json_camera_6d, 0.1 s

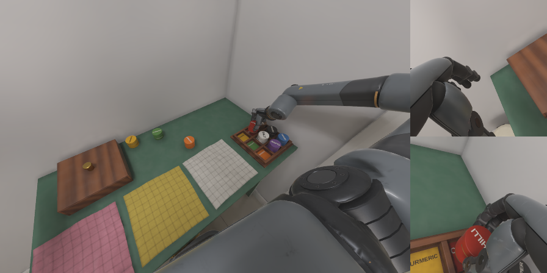R 263 -62 728, -12 64 76, 17 -74 65, 45, tips 17 17 124, 26 78 125, 6 78 124, -14 42 57. L -555 162 282, 1 66 75, 66 57 -50, 96, tips 17 13 122, 29 -106 123, 6 -107 125, -18 -107 121. Base. Head -26 49. Camera 1378, 0 -66 -75
{"right": {"position": [0.263, -0.062, 0.728], "rotation": [-0.978, -0.207, 0.015, 0.166, -0.740, 0.652], "gripper": 0.045, "thumb": [0.017, 0.017, 0.124], "index": [0.026, 0.078, 0.125], "middle": [0.006, 0.078, 0.124], "ring": [-0.014, 0.042, 0.057]}, "left": {"position": [-0.555, 0.162, 0.282], "rotation": [0.754, -0.498, 0.429, 0.657, 0.565, -0.499], "gripper": 0.096, "thumb": [0.017, 0.013, 0.122], "index": [0.029, -0.106, 0.123], "middle": [0.006, -0.107, 0.125], "ring": [-0.018, -0.107, 0.121]}, "base": [0.000, 0.000, 0.000], "head": [-0.451, 0.851]}

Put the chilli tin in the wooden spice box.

{"right": {"position": [0.263, -0.062, 0.728], "rotation": [-0.978, -0.207, 0.015, 0.167, -0.740, 0.652], "gripper": 0.030, "thumb": [0.018, 0.036, 0.120], "index": [0.026, 0.068, 0.123], "middle": [0.006, 0.068, 0.122], "ring": [-0.013, 0.042, 0.057]}, "left": {"position": [-0.555, 0.162, 0.282], "rotation": [0.754, -0.498, 0.429, 0.657, 0.565, -0.499], "gripper": 0.096, "thumb": [0.017, 0.013, 0.122], "index": [0.029, -0.106, 0.124], "middle": [0.006, -0.107, 0.125], "ring": [-0.018, -0.107, 0.121]}, "base": [0.000, 0.000, 0.000], "head": [-0.450, 0.851]}
